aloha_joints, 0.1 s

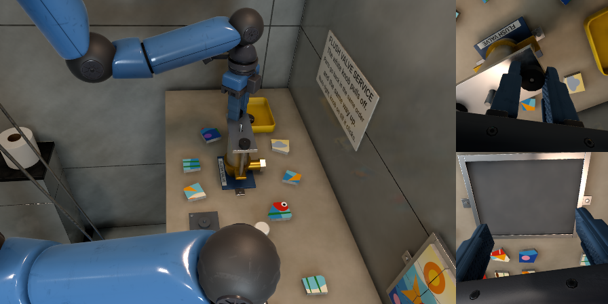R joints 24 -11 125 0 -114 -24, 327 -324 198, 0 0 -100, 0 100 0, 94. L joints -1 14 91 0 -104 -48, 518 209 167, 0 0 -100, 75 66 0, 27. Torso joints 827. Base. Camera 253 -473 722, 25 68 -69, 96 -29 6
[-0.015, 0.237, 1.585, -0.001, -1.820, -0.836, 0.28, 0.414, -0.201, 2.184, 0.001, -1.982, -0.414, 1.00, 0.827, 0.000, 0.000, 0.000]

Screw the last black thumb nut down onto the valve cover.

[-0.014, 0.237, 1.584, 0.000, -1.819, -1.317, 0.17, 0.414, -0.200, 2.184, 0.001, -1.982, -0.414, 1.00, 0.827, 0.000, 0.000, 0.000]
